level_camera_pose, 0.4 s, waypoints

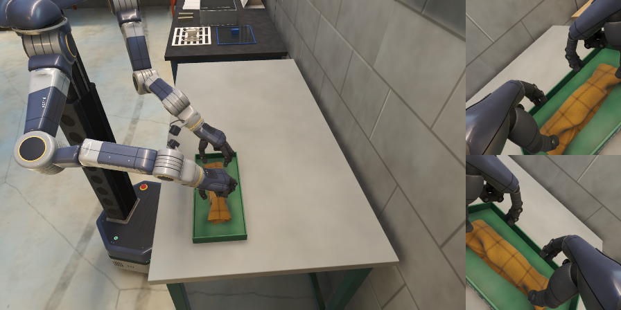R -56 692 570, 2 99 12, 94 -6 35, 61, tips 15 9 125, 24 84 126, 6 85 125, -10 40 66, -22 40 59. L -65 692 708, 4 99 -12, -98 7 20, 61, tips 15 -9 125, 24 -85 126, 6 -85 126, -10 -40 66, -21 -39 59. Base. Camera 1630, -1 68 73, 100 1 0
R486673393502599512594494535061t500500500i500500500m500500500r500500500l500500500 L484673427504599488402507520061t500500500i500500500m500500500r500500500l500500500 B500500500

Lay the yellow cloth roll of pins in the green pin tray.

R483660384501599512594494535061r500500499l501499501 L479660435504599488402506520060r500501499l500500499
